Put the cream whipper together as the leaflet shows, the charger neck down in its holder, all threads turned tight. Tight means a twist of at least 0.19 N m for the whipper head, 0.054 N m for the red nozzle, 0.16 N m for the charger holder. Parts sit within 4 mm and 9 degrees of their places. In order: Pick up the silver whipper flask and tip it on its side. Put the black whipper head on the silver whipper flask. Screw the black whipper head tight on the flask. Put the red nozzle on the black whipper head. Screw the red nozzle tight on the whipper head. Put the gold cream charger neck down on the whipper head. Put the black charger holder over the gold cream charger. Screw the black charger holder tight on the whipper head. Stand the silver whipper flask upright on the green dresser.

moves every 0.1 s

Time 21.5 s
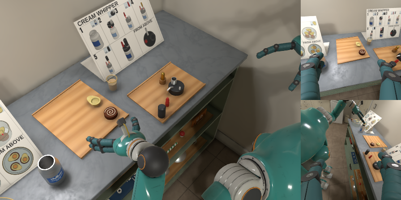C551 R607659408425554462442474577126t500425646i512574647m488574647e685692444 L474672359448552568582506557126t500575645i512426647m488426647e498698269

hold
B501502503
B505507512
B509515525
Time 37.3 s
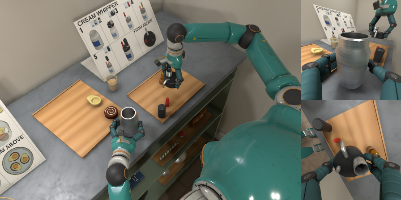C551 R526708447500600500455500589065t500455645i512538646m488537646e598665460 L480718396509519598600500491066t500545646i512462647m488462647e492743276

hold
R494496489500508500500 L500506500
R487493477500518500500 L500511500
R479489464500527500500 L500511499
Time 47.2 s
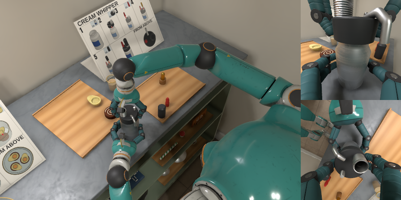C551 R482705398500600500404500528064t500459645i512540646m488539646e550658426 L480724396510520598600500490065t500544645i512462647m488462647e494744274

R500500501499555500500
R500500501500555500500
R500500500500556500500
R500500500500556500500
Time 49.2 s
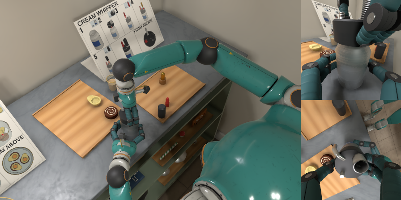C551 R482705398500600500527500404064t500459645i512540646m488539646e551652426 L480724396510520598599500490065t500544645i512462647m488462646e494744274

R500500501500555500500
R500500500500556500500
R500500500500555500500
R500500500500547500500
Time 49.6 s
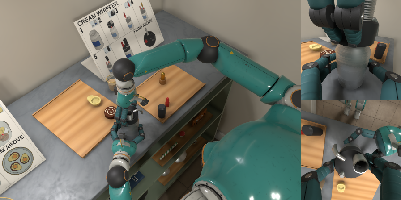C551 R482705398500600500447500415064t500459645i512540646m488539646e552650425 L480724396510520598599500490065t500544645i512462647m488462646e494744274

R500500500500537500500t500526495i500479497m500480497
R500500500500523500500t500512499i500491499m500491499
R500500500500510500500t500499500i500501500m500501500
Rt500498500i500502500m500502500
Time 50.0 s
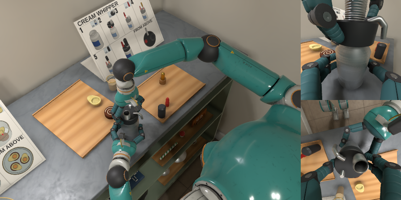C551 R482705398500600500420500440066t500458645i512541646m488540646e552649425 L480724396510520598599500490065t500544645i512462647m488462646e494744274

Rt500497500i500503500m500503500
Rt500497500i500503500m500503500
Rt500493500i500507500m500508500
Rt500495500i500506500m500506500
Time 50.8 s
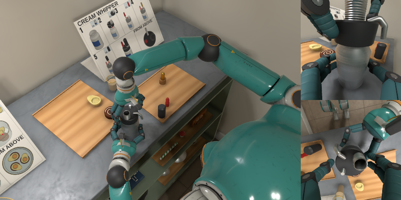C551 R483704398500600500420500439081t500451645i512548647m488548646e552648425 L480724396510520598600500490065t500544645i512462647m488462646e494744274

R500481500500488500500
R499483500501481500500
R499488500501475500500
R500495499500469499500
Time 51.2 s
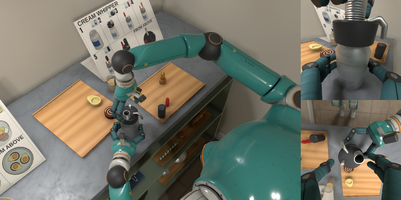C551 R482696398500600500444500417081t500451645i512548647m488548646e552646424 L480724396510520598600500490065t500544645i512462647m488462646e494744274

R500499500500458500500
R500500500500449500500
R500500500501446500500
R499500500501444500500
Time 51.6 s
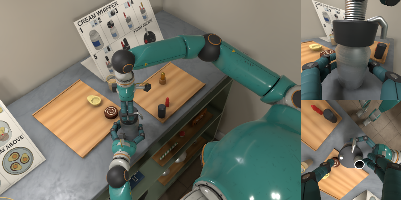C551 R482696398500600500516500401081t500451645i512548647m488548646e552647424 L480724396510520598600500490065t500544645i512462647m488462646e494744274

R500500500500444499500
R500500500500445499500
R500500500500444500500
R500501500500444500500
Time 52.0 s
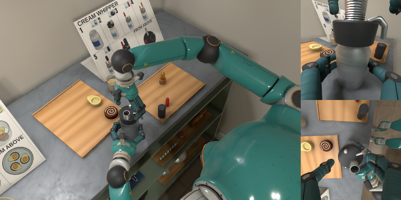C551 R483696398500600500578500438081t500451645i512548647m488548646e551649424 L480724396510520598600500490065t500544645i512462647m488462646e494744274

R500501500501444500500
R500500500501444500500
R500500500500445500500
R500500500500444500500
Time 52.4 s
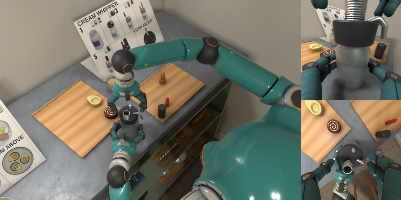C551 R483696398500600500597500526081t500451645i512548647m488548646e551651425 L480724396510520598600500490065t500544645i512462647m488462646e494744274

R499500500500444500500
R499500500500444500500
R500500500501444500500
R500500500501445500500
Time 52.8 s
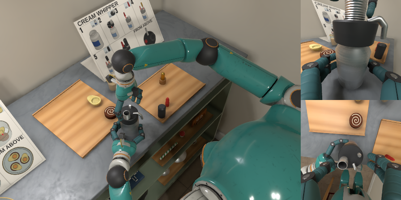C551 R483696398500600500554500584081t500451645i512548647m488548646e550652425 L480724396510520598600500490065t500544645i512462647m488462646e494744274

R499500500500444500500
R499501501500445500500
R500501501500450500500
R500502500500456500500
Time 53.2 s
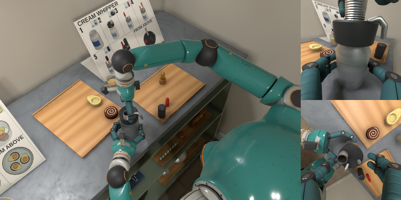C551 R483696398500600500469500595081t500451645i512548647m488548646e550654425 L480724396510520598600500490065t500544645i512462647m488462646e494744274

R499509500500466500500
R499516500501477500500
R500521500501486500500
R500520500500493500500t500507500i500495500m500495500
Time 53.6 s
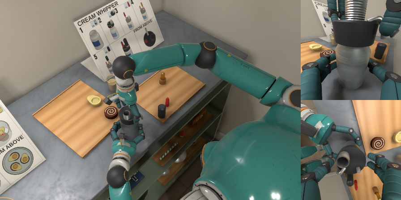C551 R482703398500600500441500581081t500451645i512548647m488548646e550657426 L480724396510520598600500490065t500544645i512462647m488462646e494744274

R500513500t500513500i500488500m500488500
Ri500488500m500488500
Rt500503500i500497500m500497500
Rt500511498i500493499m500493499
Rt500522496i500485498m500485498
Rt500526494i500481497m500481497
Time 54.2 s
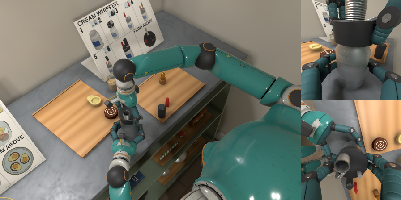C551 R483706398500600500441500580065t500459645i512541646m488540646e550659427 L480724396510520598600500490065t500544645i512462647m488462646e494744274

R499500501500503500500t500529493i500478496m500478496
R499500501500514500500i500477496m500478496
R500500501500528500500
R500500501500542500500
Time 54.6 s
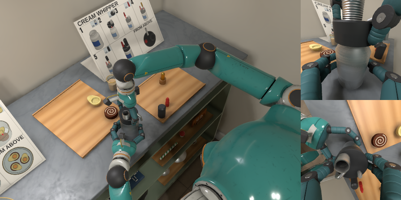C551 R483706398500600500459500591064t500460645i512540646m488540646e550659427 L480724396510520598600500490065t500544645i512462647m488462646e494744275

R500500501500552500500
R500500501500556500500
R500500501499557500500
R500500501499557500500
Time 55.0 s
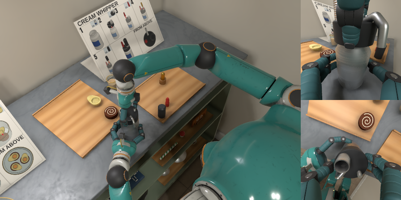C551 R482706398500600500526500596064t500459645i512540646m488539646e550658426 L480724396510520598600500490065t500544645i512462647m488462646e494744275

R500500501500557500500
R501500501500557500500
R501500501500557500500
R501500501500556500500
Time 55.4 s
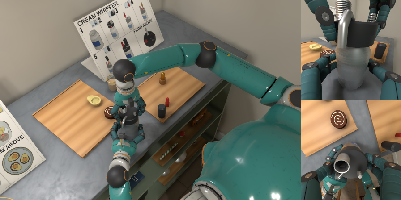C551 R482706398500600500594500534064t500459645i512540646m488539646e551657426 L480724396510519598599500490065t500544645i512462647m488462646e494744275

R501500500500557500500
R501500500499557500500
R501500500499557500500
R501500500500556500500
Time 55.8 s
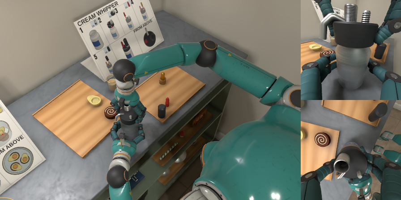C551 R482706398500600500592500461064t500459645i512540646m488539646e551656426 L480724396510519598599500490065t500544645i512462647m488462646e494744275

R500500499500556500500
R500500499500556500500
R501500500500557500500
R501500500500556500500
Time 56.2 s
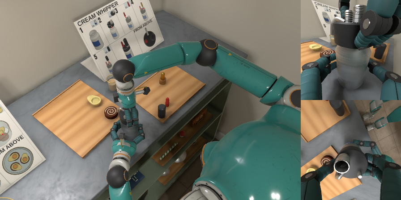C551 R482706398500600500533500405064t500459645i512540646m488539646e551654426 L480724396510520598599500490065t500544645i512462647m488462646e494744274

R500500500500556501500
R500500499500556501500
R500500499499554500500
R500500500499545500500
